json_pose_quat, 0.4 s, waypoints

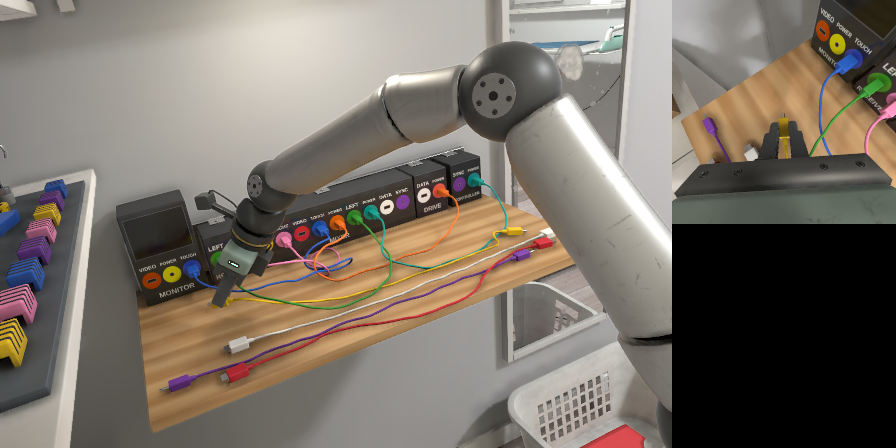R 691 177 63, 44 36 -82, 64 -77 0, 14. Base. Camera -17 473 482, 72 -57 -40, -66 -73 -15
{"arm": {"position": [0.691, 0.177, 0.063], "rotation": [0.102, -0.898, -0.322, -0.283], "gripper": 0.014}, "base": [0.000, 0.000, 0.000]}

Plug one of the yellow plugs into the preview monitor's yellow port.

{"arm": {"position": [0.742, 0.197, 0.075], "rotation": [0.037, -0.953, -0.119, -0.277], "gripper": 0.000}}
